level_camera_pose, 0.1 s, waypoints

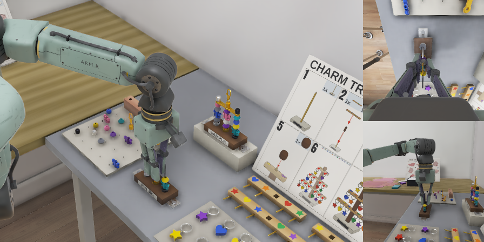R -34 872 970, 0 100 0, 76 0 65, 13. Base. Camera 935, 2 61 79, 100 -2 0
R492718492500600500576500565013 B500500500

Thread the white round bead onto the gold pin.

R491719492500600500576500565023
